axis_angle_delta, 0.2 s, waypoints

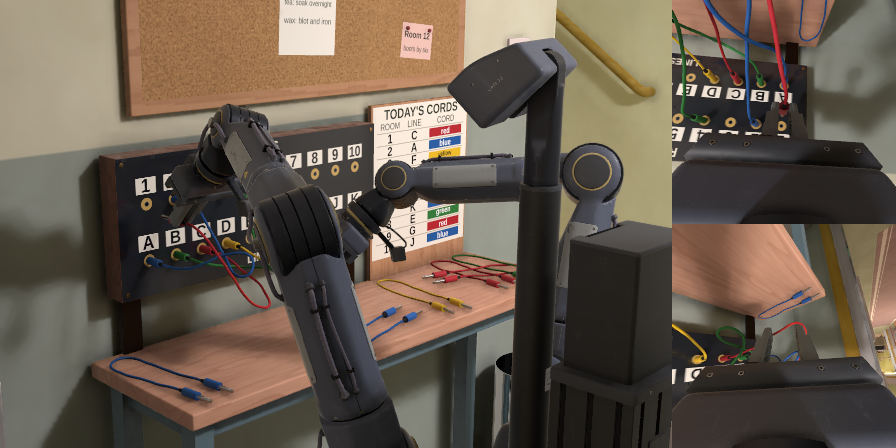R 435 -8 164, 38 63 -67, -84 54 3, 33. L 565 135 270, 71 0 -71, 0 100 0, 13. Base. Camera -698 1010 630, 70 -68 -24, -70 -72 0

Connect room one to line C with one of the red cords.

right position: -0.1 0.6 -2.4; rotation: 0.08 -0.07 0.99 9.5
left position: 0.0 0.0 0.0; gripper: 0.0
base: 0.0 0.0 0.0
